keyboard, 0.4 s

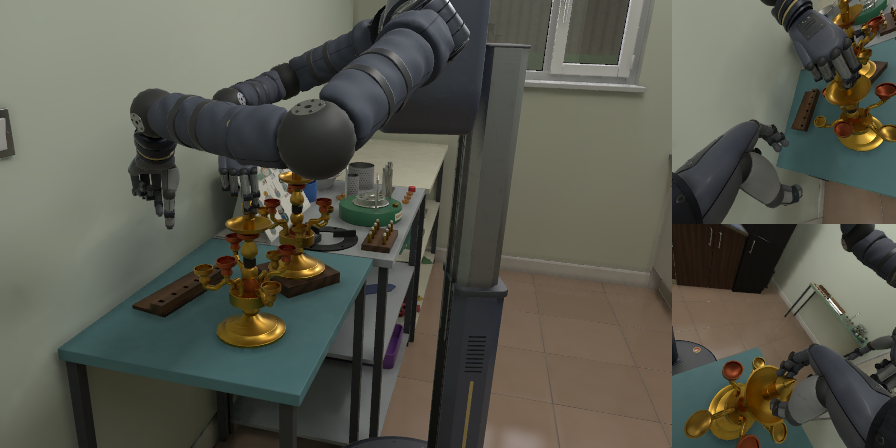R -175 356 1129, 3 100 0, 29 -1 -96, 32, tips 15 24 125, 24 71 126, 6 71 126, -10 42 59, -22 40 53. L -295 324 956, 0 100 0, 39 0 -92, 58, tips 15 -10 125, 23 -83 126, 6 -83 125, -10 -40 66, -22 -39 59. Base. Camera 656, 1 33 94, 100 -3 0

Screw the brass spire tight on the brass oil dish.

R> s1 q42 x1 index 0 -1 0 ring 0 0 4 little 0 0 4
